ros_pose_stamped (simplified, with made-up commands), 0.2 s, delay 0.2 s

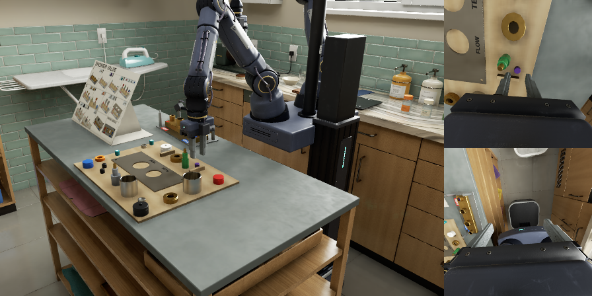R 370 70 346, 0 0 -100, 0 -100 0, 110. L -12 574 61, 0 0 -100, 6 -100 0, 32. Base. Camera -947 1272 563, 70 -60 -38, -65 -76 1
right_pose: {position: {x: 0.3705, y: 0.0700, z: 0.3465}, orientation: {x: 1.000, y: 0.000, z: -0.001, w: 0.001}}
right_gripper: {position: 0.1100}
left_pose: {position: {x: -0.0123, y: 0.5744, z: 0.0614}, orientation: {x: -1.000, y: -0.030, z: 0.001, w: 0.000}}
left_gripper: {position: 0.0317}
base: {forward: 0.0000, left: 0.0000, turn_left: 0.000}

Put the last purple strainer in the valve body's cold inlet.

right_pose: {position: {x: 0.3706, y: 0.0701, z: 0.3464}, orientation: {x: 1.000, y: 0.000, z: -0.001, w: 0.000}}
left_pose: {position: {x: -0.0102, y: 0.5758, z: 0.0298}, orientation: {x: -1.000, y: -0.030, z: 0.002, w: 0.000}}
base: {forward: 0.0002, left: 0.0000, turn_left: 0.000}
